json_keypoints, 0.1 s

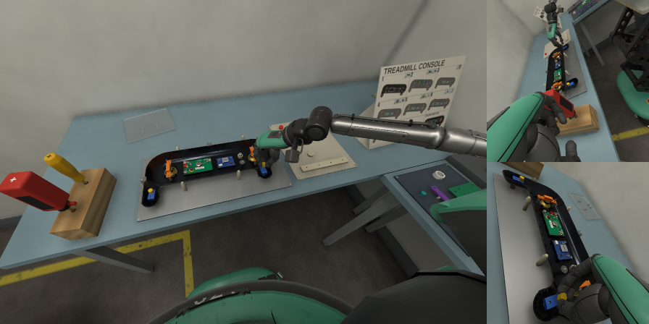R 436 -185 70, 0 0 -100, 71 70 0, 5, tips 15 35 124, 24 56 125, 7 55 125, -10 42 59, -22 40 54. L 342 460 223, -1 0 -100, -26 97 0, 16, tips 17 -25 107, 17 -68 108, 6 -43 74, -10 -41 66, -21 -39 59. Base. Head -15 47. Camera 117 -20 516, 59 -18 -79, -25 -97 2
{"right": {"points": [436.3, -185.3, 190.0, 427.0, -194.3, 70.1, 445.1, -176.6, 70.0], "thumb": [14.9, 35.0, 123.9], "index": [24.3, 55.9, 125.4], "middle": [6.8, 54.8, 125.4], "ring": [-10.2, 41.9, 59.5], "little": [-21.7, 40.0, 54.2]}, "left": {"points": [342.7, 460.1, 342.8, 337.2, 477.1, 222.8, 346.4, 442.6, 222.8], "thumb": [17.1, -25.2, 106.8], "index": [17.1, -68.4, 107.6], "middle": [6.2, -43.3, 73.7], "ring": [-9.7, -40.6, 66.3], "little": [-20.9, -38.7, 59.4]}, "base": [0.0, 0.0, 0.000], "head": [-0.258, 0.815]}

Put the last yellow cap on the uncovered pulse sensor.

{"right": {"points": [436.3, -185.2, 187.7, 429.0, -192.4, 67.8, 443.3, -178.4, 67.7], "thumb": [15.1, 40.4, 122.3], "index": [23.0, 53.3, 124.6], "middle": [6.4, 52.6, 124.2], "ring": [-10.3, 42.1, 59.2], "little": [-21.3, 40.0, 54.2]}, "left": {"points": [342.6, 459.9, 342.6, 337.2, 476.7, 222.6, 346.3, 442.6, 222.6], "thumb": [17.1, -25.3, 106.8], "index": [16.7, -68.4, 107.5], "middle": [6.2, -43.3, 73.9], "ring": [-9.8, -40.7, 66.4], "little": [-20.6, -38.6, 59.3]}}
